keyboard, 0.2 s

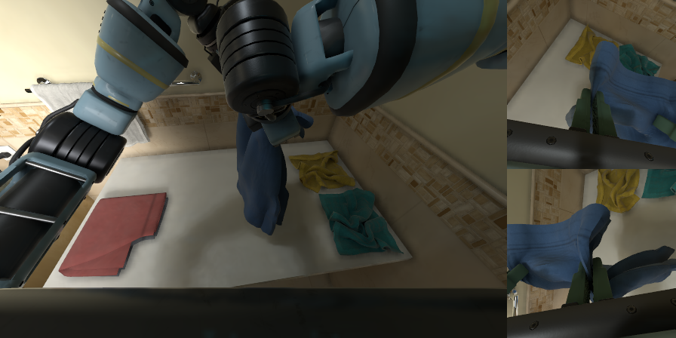R 50 195 321, 22 71 67, 41 55 -73, 6. L 4 153 444, 56 78 29, 41 4 -91, 6. Base. Head 0 46. Camera 1416, 0 72 70, 100 0 0

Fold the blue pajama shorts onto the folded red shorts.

R> d13 r14 w1 i3 x2 L> d13 r18 s1 i2 z2
